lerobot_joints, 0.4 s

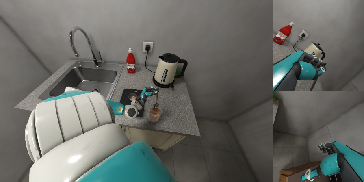R joints 93 57 -52 104 -108 103 -138, 358 -212 417, 0 0 -100, 100 -7 0, 63, tips 10 -8 81, 14 69 82, 3 70 83, -8 70 80, -19 69 68. L joints -18 58 -28 113 -83 -56 -138, 313 234 216, 86 -49 16, -49 -87 -3, 0, tips 10 -26 82, 14 -35 83, 3 -33 83, -8 -30 79, -17 -30 72. Torso joints 565. Head 54 49. Camera 66 63 542, 38 52 -76, 80 -59 0
{"right_j1.pos": 93.3, "right_j2.pos": 57.4, "right_j3.pos": -51.9, "right_j4.pos": 104.2, "right_j5.pos": -107.6, "right_j6.pos": 102.7, "right_j7.pos": -138.0, "right_grip.pos": 100, "right_thumb_x.pos": 9.8, "right_thumb_y.pos": -7.6, "right_thumb_z.pos": 81.3, "right_index_x.pos": 13.9, "right_index_y.pos": 69.4, "right_index_z.pos": 82.1, "right_middle_x.pos": 2.6, "right_middle_y.pos": 69.8, "right_middle_z.pos": 82.7, "right_ring_x.pos": -8.3, "right_ring_y.pos": 70.1, "right_ring_z.pos": 80.3, "right_little_x.pos": -18.6, "right_little_y.pos": 68.6, "right_little_z.pos": 67.6, "left_j1.pos": -18.1, "left_j2.pos": 57.9, "left_j3.pos": -28.0, "left_j4.pos": 112.9, "left_j5.pos": -83.5, "left_j6.pos": -55.5, "left_j7.pos": -137.6, "left_grip.pos": 0, "left_thumb_x.pos": 10.3, "left_thumb_y.pos": -26.0, "left_thumb_z.pos": 81.7, "left_index_x.pos": 14.2, "left_index_y.pos": -35.1, "left_index_z.pos": 82.6, "left_middle_x.pos": 2.6, "left_middle_y.pos": -33.3, "left_middle_z.pos": 83.1, "left_ring_x.pos": -8.3, "left_ring_y.pos": -30.1, "left_ring_z.pos": 78.6, "left_little_x.pos": -17.5, "left_little_y.pos": -29.9, "left_little_z.pos": 72.0, "t1.pos": 564.5, "pan.pos": 53.6, "tilt.pos": 49.4}

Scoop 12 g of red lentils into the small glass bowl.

{"right_j1.pos": 93.3, "right_j2.pos": 57.3, "right_j3.pos": -51.9, "right_j4.pos": 104.2, "right_j5.pos": -107.7, "right_j6.pos": 102.6, "right_j7.pos": -138.0, "right_grip.pos": 100, "right_thumb_x.pos": 9.8, "right_thumb_y.pos": -7.6, "right_thumb_z.pos": 81.3, "right_index_x.pos": 13.9, "right_index_y.pos": 69.4, "right_index_z.pos": 82.1, "right_middle_x.pos": 2.6, "right_middle_y.pos": 69.8, "right_middle_z.pos": 82.7, "right_ring_x.pos": -8.3, "right_ring_y.pos": 70.0, "right_ring_z.pos": 80.3, "right_little_x.pos": -18.6, "right_little_y.pos": 68.6, "right_little_z.pos": 67.6, "left_j1.pos": -15.0, "left_j2.pos": 52.8, "left_j3.pos": -31.7, "left_j4.pos": 103.7, "left_j5.pos": -89.3, "left_j6.pos": -54.2, "left_j7.pos": -130.2, "left_grip.pos": 0, "left_thumb_x.pos": 9.3, "left_thumb_y.pos": -37.9, "left_thumb_z.pos": 76.7, "left_index_x.pos": 13.4, "left_index_y.pos": -28.3, "left_index_z.pos": 79.8, "left_middle_x.pos": 2.6, "left_middle_y.pos": -29.3, "left_middle_z.pos": 81.1, "left_ring_x.pos": -8.4, "left_ring_y.pos": -31.3, "left_ring_z.pos": 79.7, "left_little_x.pos": -17.4, "left_little_y.pos": -29.9, "left_little_z.pos": 72.0, "t1.pos": 564.6, "pan.pos": 53.4, "tilt.pos": 49.4}
